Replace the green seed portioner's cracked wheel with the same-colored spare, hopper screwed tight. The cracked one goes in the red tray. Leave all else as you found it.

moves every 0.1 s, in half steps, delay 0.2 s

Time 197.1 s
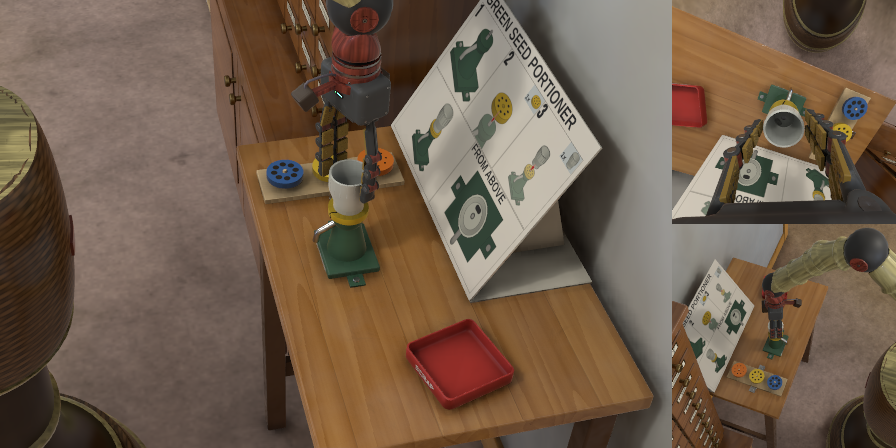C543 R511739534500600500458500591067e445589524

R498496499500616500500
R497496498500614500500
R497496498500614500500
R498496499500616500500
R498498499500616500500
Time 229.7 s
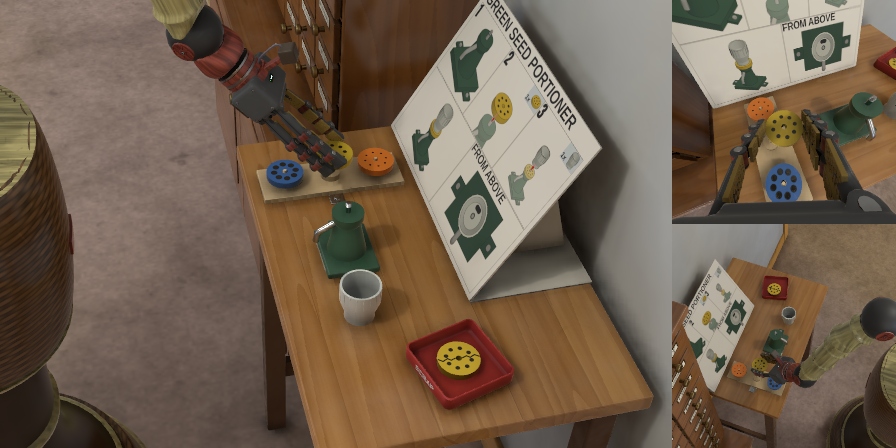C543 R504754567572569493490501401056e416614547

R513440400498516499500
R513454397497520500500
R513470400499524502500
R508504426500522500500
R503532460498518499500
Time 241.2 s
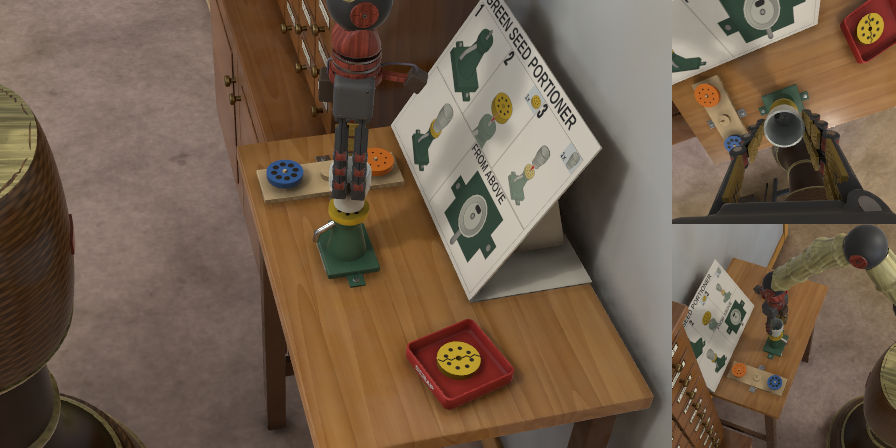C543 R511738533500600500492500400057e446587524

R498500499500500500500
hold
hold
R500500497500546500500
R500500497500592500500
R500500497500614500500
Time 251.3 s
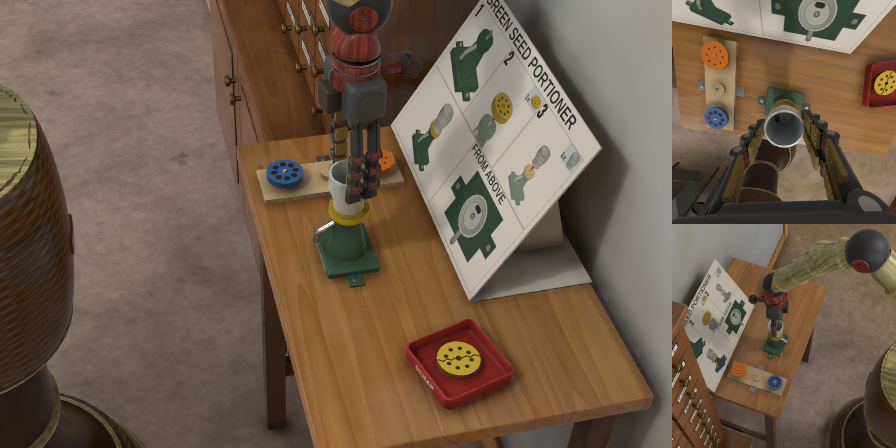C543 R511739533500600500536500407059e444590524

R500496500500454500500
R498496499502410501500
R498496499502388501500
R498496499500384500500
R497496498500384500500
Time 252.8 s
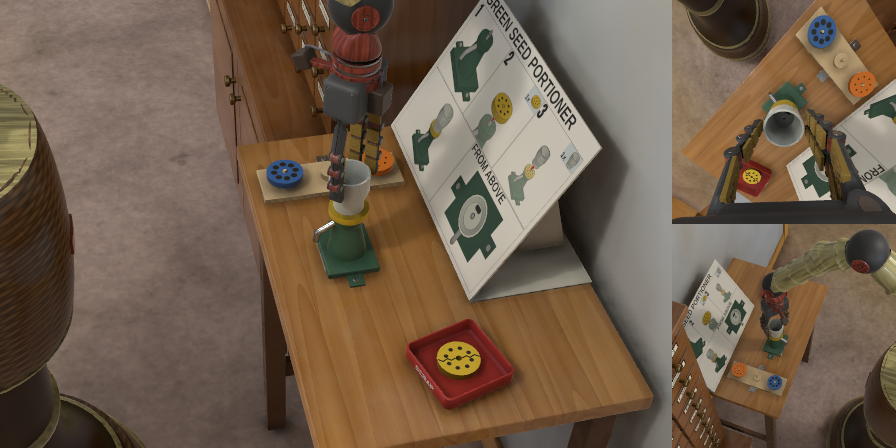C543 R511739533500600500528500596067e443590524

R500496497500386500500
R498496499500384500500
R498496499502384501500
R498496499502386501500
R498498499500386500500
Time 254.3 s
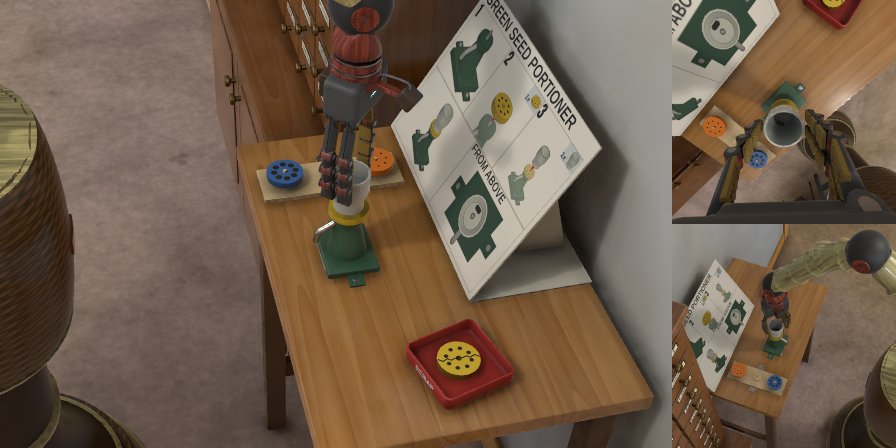C543 R511739533500600500470500405067e443590524

R498496499
hold
hold
hold
hold
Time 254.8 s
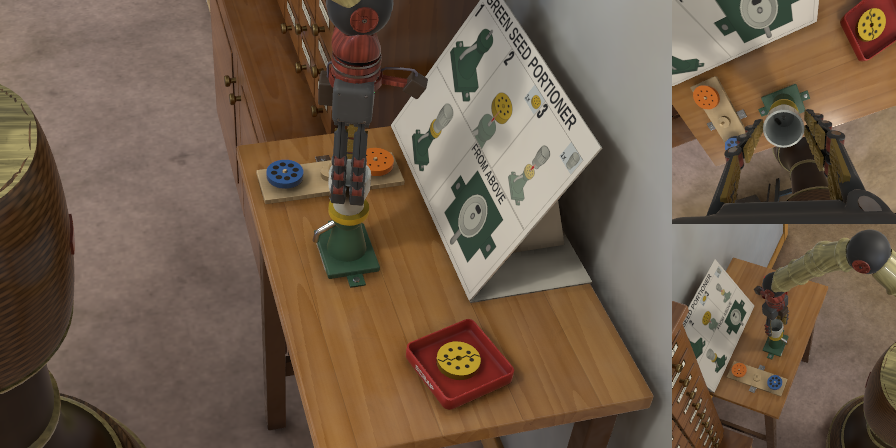C543 R511739533500600500490500400059e443590524

hold
hold
R500498497500546500500
R500498497500592500500
R500498497500612500500
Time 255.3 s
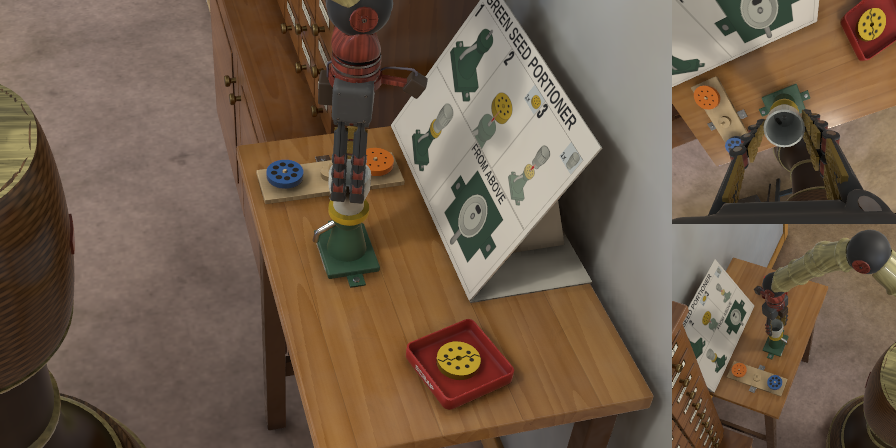C543 R511739534500600500488500401057e443590524

R500498497500614500500
R500498497498614499500
R497498498497614500500
R497498498499614502500
R498498496500614500500
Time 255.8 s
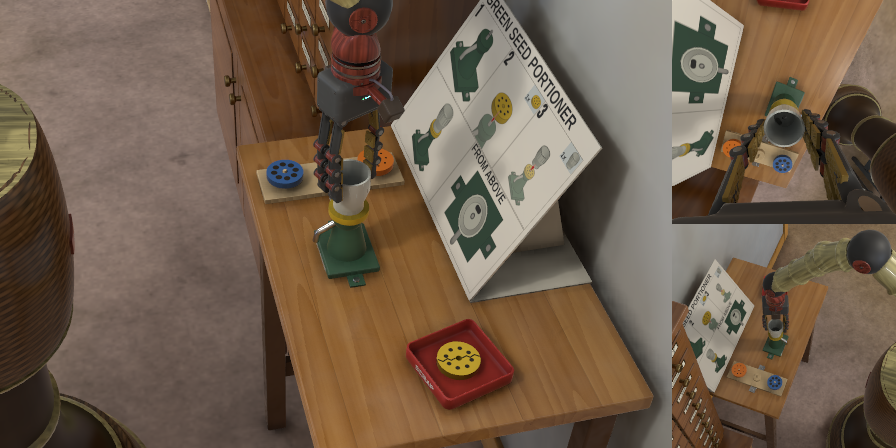C543 R511739534500600501414501449057e443590524

R498498496500614500500
R500498497499614502500
R498498499499614502500
R498498499500614500500
R498498499500616500500
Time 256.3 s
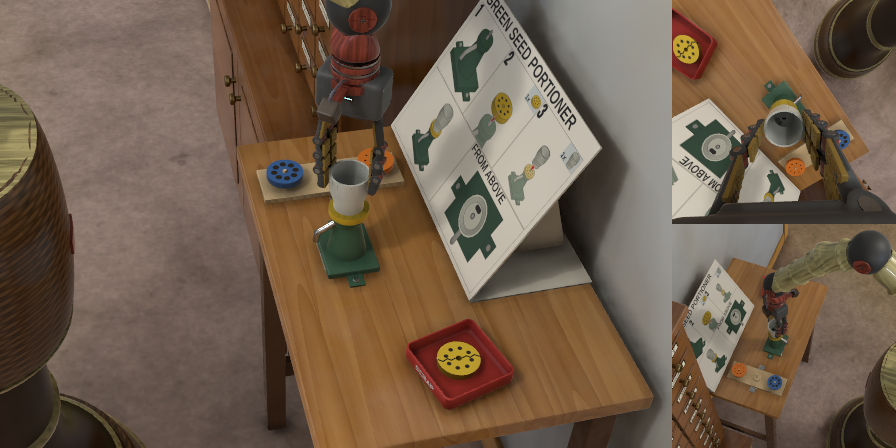C543 R511739533500600500417500556057e443590524

R498498499500616500500
R498498499500614500500
R498498499498614499500
R498498499498614499500
R498498499498614499500
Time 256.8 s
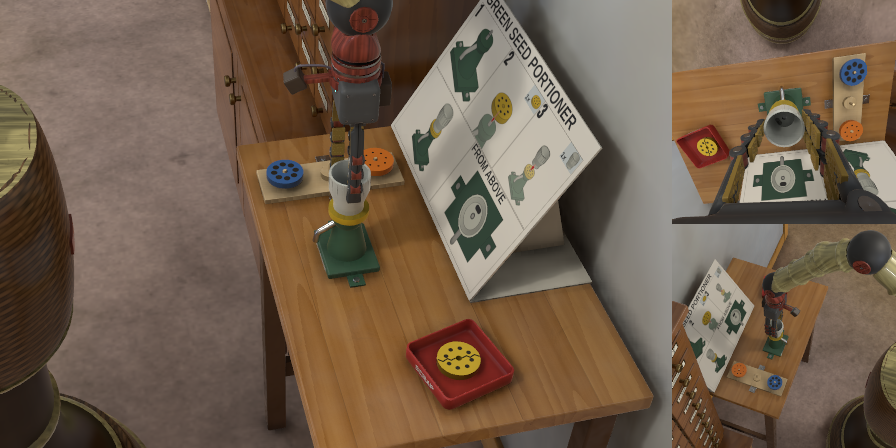C543 R511739533500600500506500600057e443591524

R498498499497614500500
R500498497497614500500
R500498497497614500500
R500498497497614500500
R498498499499614502500
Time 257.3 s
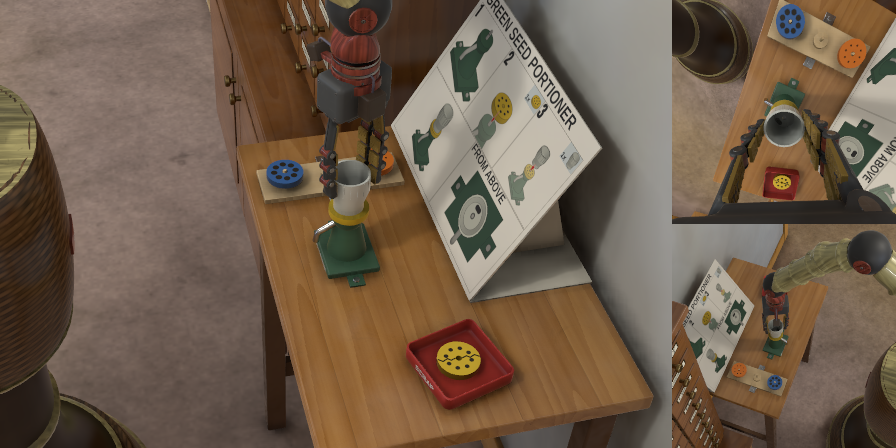C543 R511739533500600500589500546057e443591524

R498498499499614502500
R500498497499614502500
R500498497499614502500
R500498497499614502500
R500498497499608502510
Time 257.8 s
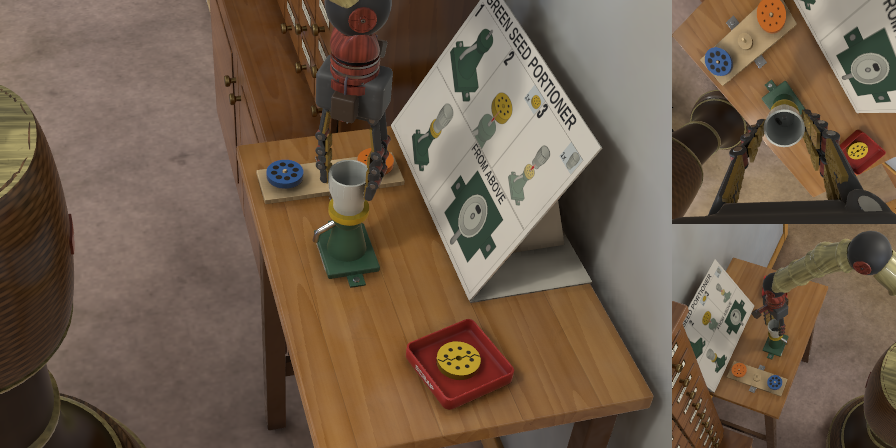C543 R511739534500600500585500447057e442591524

R500498497500574500500
R498498496500538500500
hold
R498498496500494500500
R498496499500452500500
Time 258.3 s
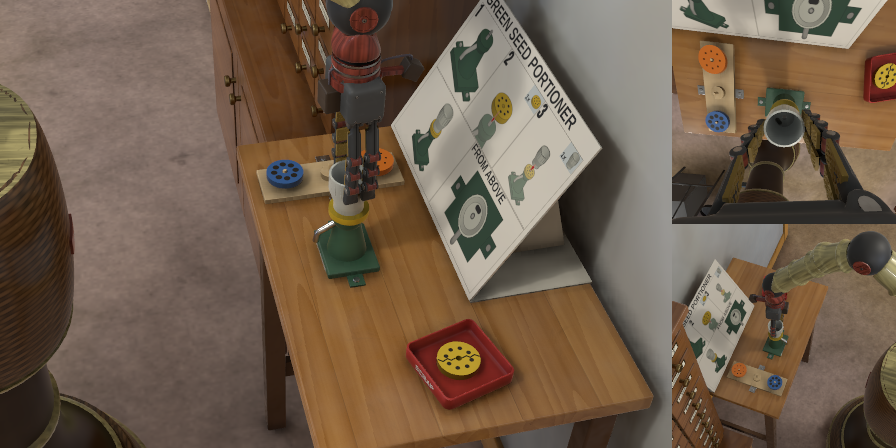C543 R511739533500600500534500406058e443591524

R497496500500412500500
R497496500502390501500
R497498498502384501500
R500496497502384501500
R498496499501384498500
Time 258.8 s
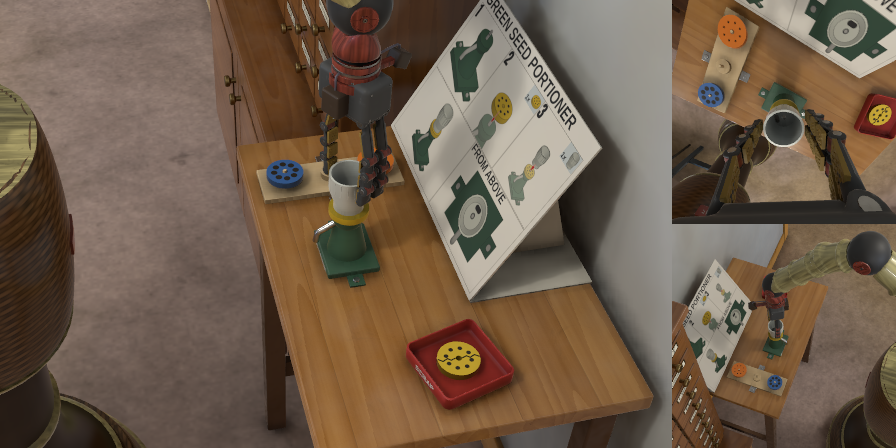C543 R511739533499600500583500444067e443591524

R498496499501384498500
R497498498500384500500
R498496499502384501500
R498496499502384501479
R500496497500386500500
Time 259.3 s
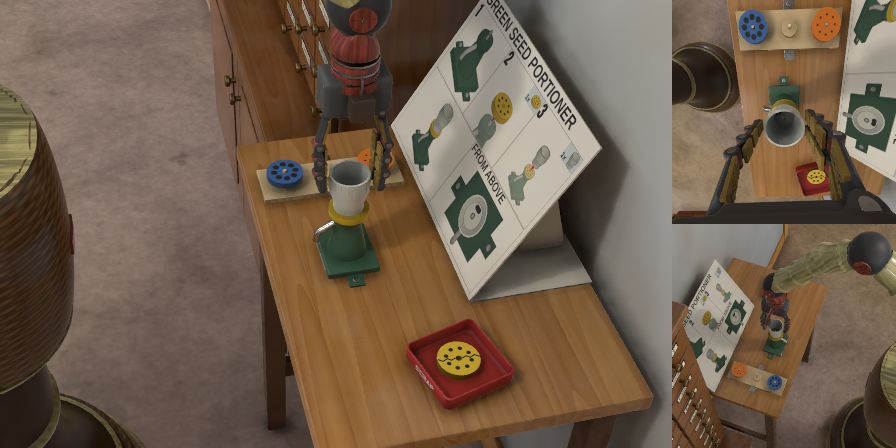C543 R511739533500600500594500534067e442591524

R498496499500394500500
R498496499500430500500
hold
hold
hold
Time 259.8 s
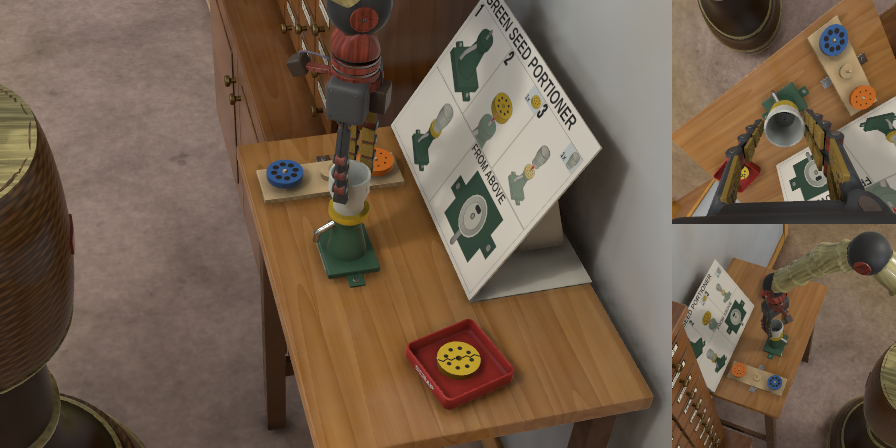C543 R511739533500600500528500596058e442591524

hold
hold
R497498498500536500500
R497498498500574500500
R497498498500592500500
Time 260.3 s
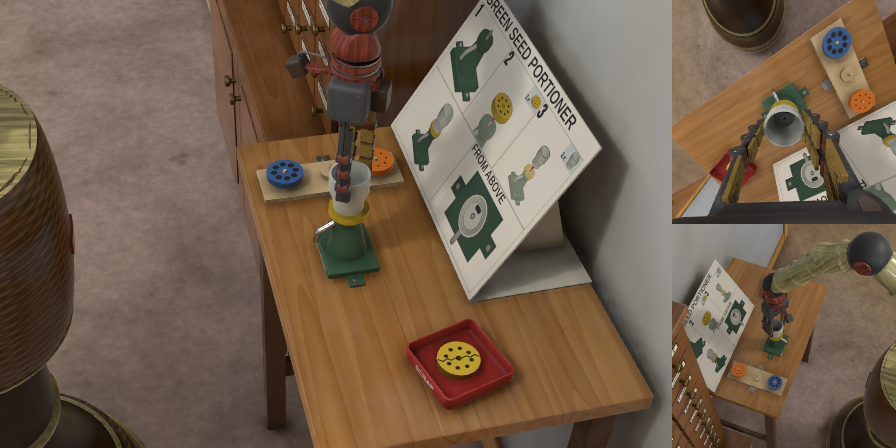C543 R511739533500600500530500595057e442591524

R497498498500592500500
R497498498500592500500
R498498499498588499500
R498498499498578499500
R498498499500566500500
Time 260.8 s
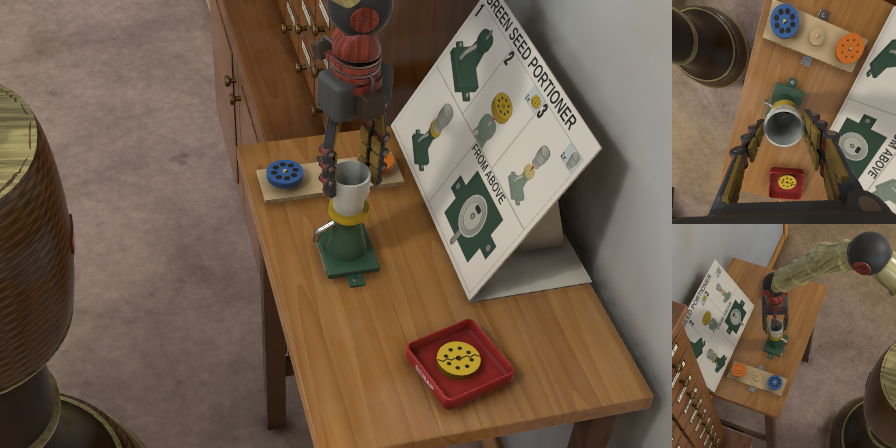C543 R511739533500600500590500544057e442591524

R498498499500552500500
R498498499500538500500
R498498499500522500500
hold
hold
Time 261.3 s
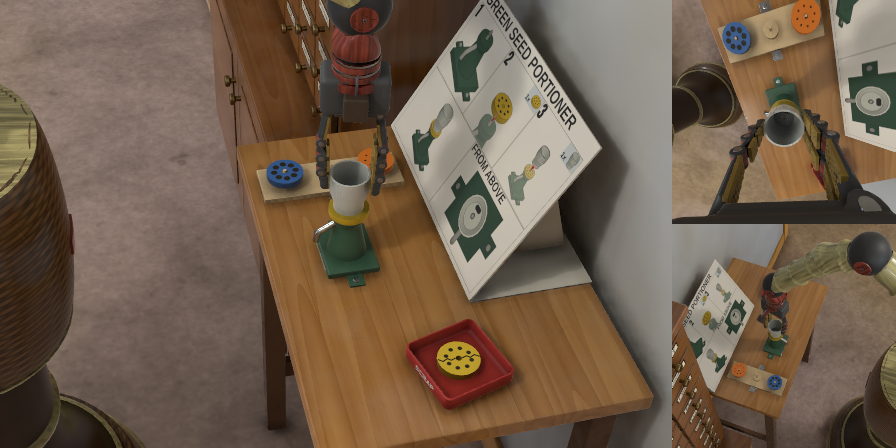C543 R511739533500600500600500497057e442591524

R498498499500516500500
R498498499500530500500
R498498499500526500500
hold
hold
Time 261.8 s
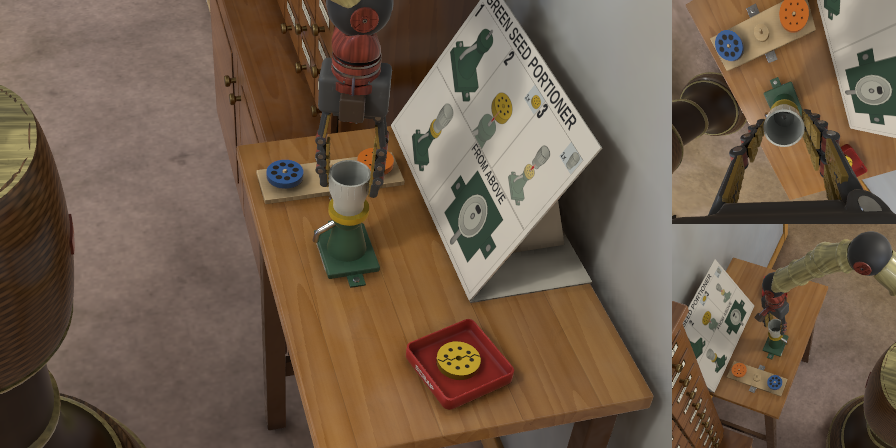C543 R511739533500600500599500483057e442591524

R498498499500512500500
R498498499500520500500
R498498499500516500500
R498498499
hold
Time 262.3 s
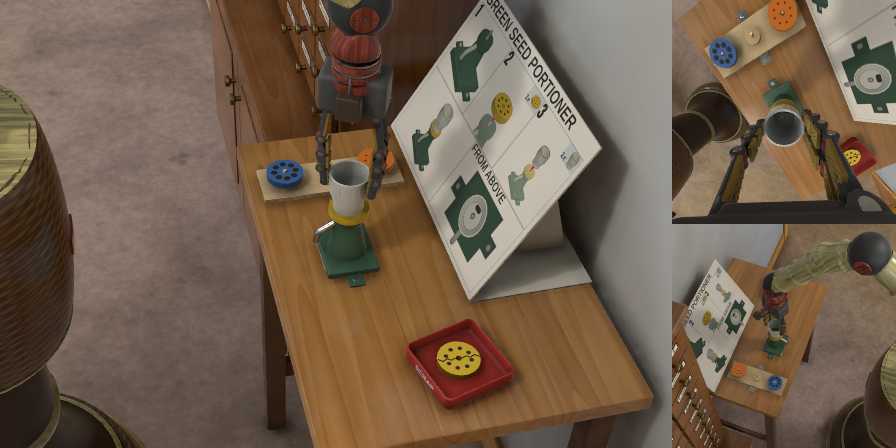C543 R511739533500600500597500475057e442591524

hold
R498498499500510500500
R498498499500514500500
R500498500500514500500
R499498502
hold
